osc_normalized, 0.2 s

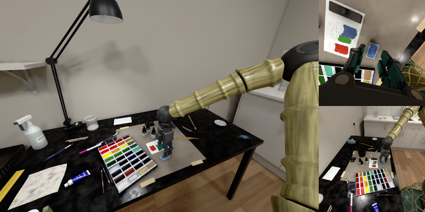R 591 -216 62, 1 0 -100, -98 -22 0, 44. Base. Camera 137 -30 560, 86 -29 -42, -32 -95 0

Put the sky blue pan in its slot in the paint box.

[-0.008, -0.005, -0.128, 0.000, 0.000, 0.000, 0.21, 0.000, 0.000, 0.000]
